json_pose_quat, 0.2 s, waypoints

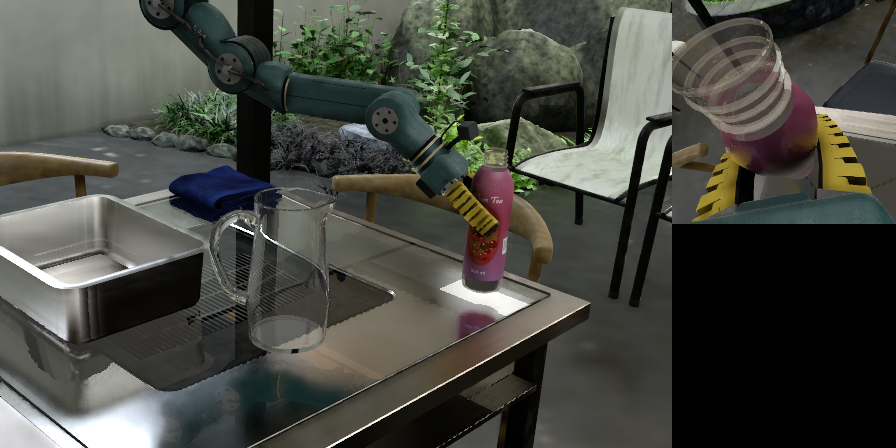R 625 227 134, 71 33 -63, 42 -91 0, 61. Camera 1356 -920 605, -64 68 -34, 72 70 4
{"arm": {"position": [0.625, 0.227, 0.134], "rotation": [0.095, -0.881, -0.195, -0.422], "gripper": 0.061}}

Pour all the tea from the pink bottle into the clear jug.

{"arm": {"position": [0.624, 0.213, 0.154], "rotation": [0.107, -0.885, -0.156, -0.426], "gripper": 0.058}}
